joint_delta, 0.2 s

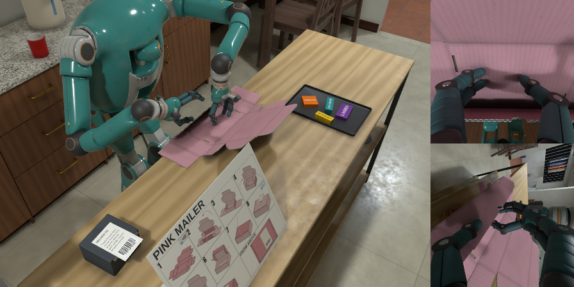R joints 34 35 -2 124 -97 74 152, 435 -73 89, 23 88 -42, 18 39 90, 75, tips 0 -44 145, 12 48 147, -12 48 147. L joints 106 38 -82 90 -89 81 -17, 492 18 19, 1 0 -100, -3 -100 0, 58, tips 0 39 146, 12 -36 147, -12 -36 146. Torso joints 434. Base. Camera 1178 -984 995, -43 60 -68, 81 58 0

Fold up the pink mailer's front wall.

R520503489472504510489501t500499501i500501500 L492500495502494491499499t500499500i500497501m500503500 B500500500
